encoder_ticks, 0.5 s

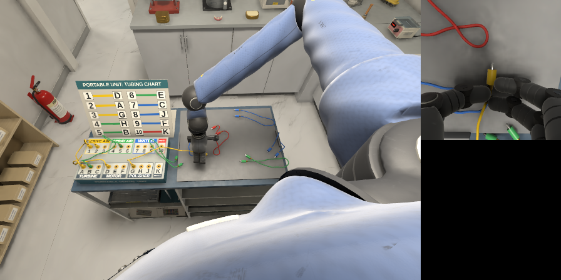R joints 82 37 -124 116 -56 -22 11, 544 -182 35, -1 1 -100, -90 44 1, 0, tips 0 -12 158, 15 13 160, -15 7 160. Torso joints 919. Base. Head -25 58. Camera 120 -36 900, 47 -22 -85, -43 -90 0
2986,2465,632,3371,1408,1802,2170,0,0,-12,158,15,13,160,-15,7,160,919,0,0,2048,1760,2711

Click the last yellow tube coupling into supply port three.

3010,2464,626,3387,1401,1814,2186,0,0,-6,155,15,9,157,-15,1,157,919,0,0,2048,1762,2711
